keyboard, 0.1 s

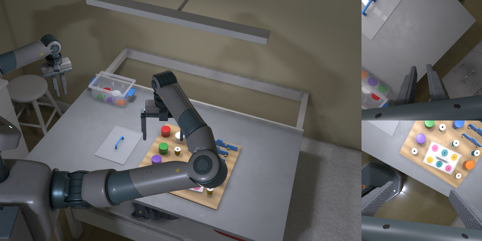R -19 1068 1028, 0 100 0, 100 0 2, 128. L -506 1183 1404, 0 100 0, -87 0 -49, 22. Base. Camera 1431, 3 69 72, 100 -4 0

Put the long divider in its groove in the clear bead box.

L> f5 w1 q4
